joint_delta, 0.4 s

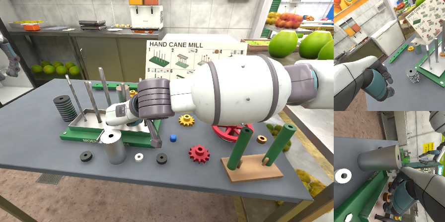R joints 135 23 -99 119 44 -45 5, 678 207 48, 69 10 -72, -14 99 0, 19, tips 22 30 153, 23 86 155, 9 54 93. L joints -31 92 93 97 96 -76 -5, 672 602 214, 0 1 -100, -97 26 0, 12, tips 21 -41 153, 30 -74 154, 6 -74 154. Torso joints 236. Base. Head 7 36. Camera 278 11 397, 80 11 -59, 13 -99 0

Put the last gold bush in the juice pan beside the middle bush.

R535512530562515420559503t500497500i499502500m500500500 L501500501500500499500501t500500500i500499500m500500500 T499 B500500500 E501500
